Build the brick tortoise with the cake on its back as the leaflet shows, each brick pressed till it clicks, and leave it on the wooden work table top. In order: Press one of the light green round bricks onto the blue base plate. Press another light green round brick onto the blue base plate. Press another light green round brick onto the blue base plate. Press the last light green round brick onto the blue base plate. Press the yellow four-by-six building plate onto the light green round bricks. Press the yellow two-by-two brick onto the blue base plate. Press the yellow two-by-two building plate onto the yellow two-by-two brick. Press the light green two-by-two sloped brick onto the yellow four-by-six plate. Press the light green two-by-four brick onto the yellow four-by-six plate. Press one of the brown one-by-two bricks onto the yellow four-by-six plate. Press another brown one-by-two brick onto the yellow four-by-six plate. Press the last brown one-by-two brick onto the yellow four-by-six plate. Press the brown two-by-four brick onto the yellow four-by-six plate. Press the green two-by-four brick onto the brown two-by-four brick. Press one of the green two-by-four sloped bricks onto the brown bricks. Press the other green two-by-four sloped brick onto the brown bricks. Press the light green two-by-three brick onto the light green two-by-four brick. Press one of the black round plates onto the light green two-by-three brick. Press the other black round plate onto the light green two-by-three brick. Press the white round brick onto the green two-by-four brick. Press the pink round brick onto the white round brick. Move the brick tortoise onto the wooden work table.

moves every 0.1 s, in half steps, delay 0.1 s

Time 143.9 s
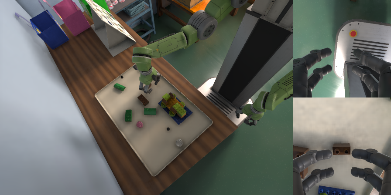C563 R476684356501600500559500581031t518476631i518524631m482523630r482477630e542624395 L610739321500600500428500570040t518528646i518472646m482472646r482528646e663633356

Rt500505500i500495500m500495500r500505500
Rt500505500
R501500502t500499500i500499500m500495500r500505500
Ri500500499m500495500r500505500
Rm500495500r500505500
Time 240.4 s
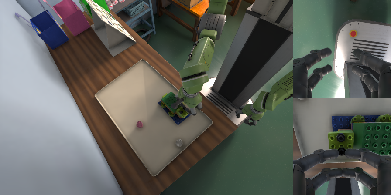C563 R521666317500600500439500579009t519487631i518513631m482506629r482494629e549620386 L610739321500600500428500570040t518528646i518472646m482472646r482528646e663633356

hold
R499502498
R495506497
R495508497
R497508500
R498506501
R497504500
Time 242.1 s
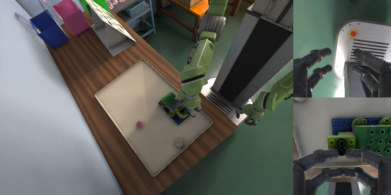C563 R520670316500600499439500579010t519487630i518513630m482506629r482494629e549622386 L610739321500600500428500570040t518528646i518472646m482472646r482528646e663633356

R498498501t500502499i500497499m500498499r500502499
R498492501t500499500i500501500m500501500r500499500
R500486500t500498500
R501478502t500497500i500503500m500502500r500498500
R500472497t500498500m500506500r500495500
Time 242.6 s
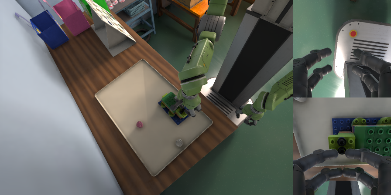C563 R520667316500600500439500579012t519485630i518514631m482507630r482492630e549620385 L610739321500600500428500570040t518528646i518472646m482472646r482528646e663633356

R494480479500506500500t500494500i500508500m500511501r500489501
R488492456500516500500m500512501r500488501
R482502422500526500500i500504500
R476502396500534500500
R475506382500538500500
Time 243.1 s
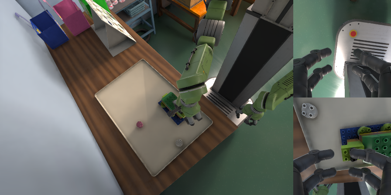C563 R516665301500600501454499589025t519480630i518521631m482520631r482480631e543618370 L610739321500600500428500570040t518528646i518472646m482472646r482528646e663633356

R479512384498536501500
R485528407496530501500
R490540436496522501500
R495540471
R498530491
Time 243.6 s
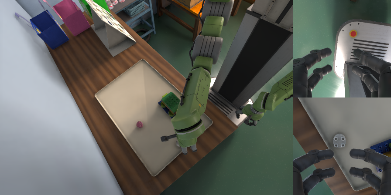C563 R512672279501600502475498597025t519479630i518520631m482520631r482480631e538615351 L610739321500600500428500570040t518528646i518472646m482472646r482528646e663633356

R501516502
R501504502
hold
R500500503
hold
hold
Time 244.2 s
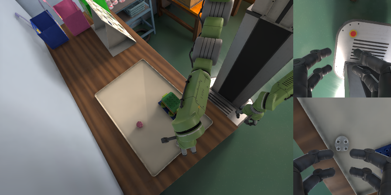C563 R512675279500600500475500597025t519479631i518520631m482520631r482480631e538617352 L610739321500600500428500569040t518528646i518472646m482472646r482528646e663633356

hold
R499500506
hold
hold
hold
R500516500
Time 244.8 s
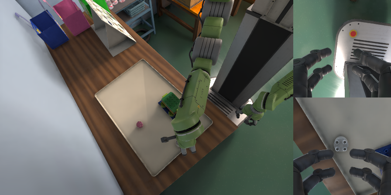C563 R512675280500600500475500597025t519479630i518520631m482520631r482480631e538617352 L610739321500600500428500570040t518528646i518472646m482472646r482528646e663633356

R502534499498502501500
R501538502
R501530502
R498520501
R501512502t500505500i500497500m500497500r500503500
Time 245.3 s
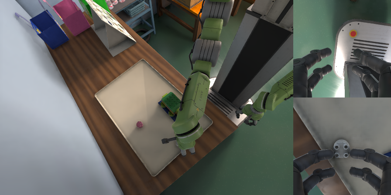C563 R512683279500600500476500597025t519479630i518520631m482520631r482480631e538620352 L610739321500600500428500570040t518528646i518472646m482472646r482528646e663633356

Rt500507500i500495500m500495500r500505500
Ri500499500
Rt500499500m500495500r500505500
R500502503m500495500r500505500
Ri500499499m500495500r500505500
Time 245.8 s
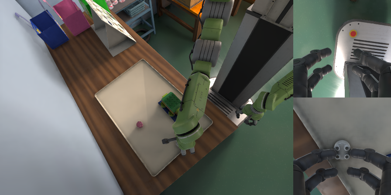C563 R512684279500600500476500597021t519483630i518521631m482514631r482486631e538620352 L610739321500600500428500570040t518528646i518472646m482472646r482528646e663633356

Rt499500500i500497499m500499499r500501499
Rt500503499i500493497m500496497r500504497
Rt500506498i500489495m500493495r500507495
Rt500506497i500488494m500492495
Rt500508497i500487494m500493497r500507497
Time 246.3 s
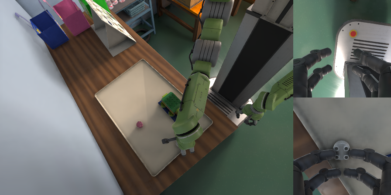C563 R512684279500600499476500597021t518483630i518520631m482506626r482493627e538620352 L610739321500600500428500570040t518528646i518472646m482472646r482528646e663633356

R500492503r500504499
R500484503
R498468501
R498454504500502500500
R496442521500514500500
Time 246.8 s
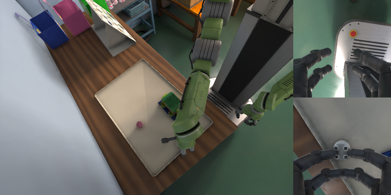C563 R512678279500600499476501597021t518483631i518519631m482506627r482494627e538619352 L610739321500600500428500570040t518528646i518472646m482472646r482528646e663633356

R489434544502530499500
R482428573502554499500
R477432597502572499500
R479458609502580499500
R483484611502582499500
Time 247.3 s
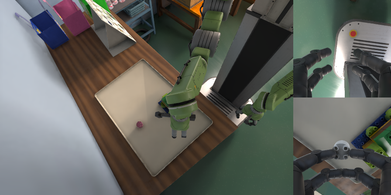C563 R507662302500600498533502594021t518483631i518519631m482506627r482494627e539619367 L610739321500600500428500569040t518528646i518472646m482472646r482528646e663633356

R489500608504582499500e519512579 Le502500499
R494502602504580499500e523502574
R499508582503564498500e523498561 Le499498498
R500512558503546498500
R501510530504524499500t500509494i500488495
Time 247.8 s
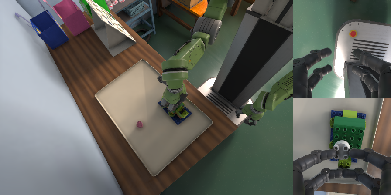C563 R506663322500600499577501564021t518483631i518519631m482506627r482494627e545622385 L610739321500600500428500569040t518528646i518472646m482472646r482528646e663633356

R500502510503508500500
R501502502
hold
hold
R502502499500502503500
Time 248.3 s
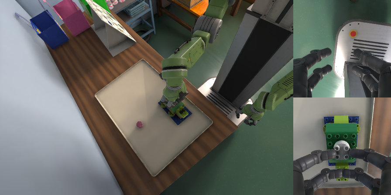C563 R506663323500600500579500561020t518484630i518520632m482506627r482494627e545622386 L610739321500600500428500570040t518528646i518472646m482472646r482528646e663633356

R503506498501502507500
R500508497
R499508498
R500506500
R504504502
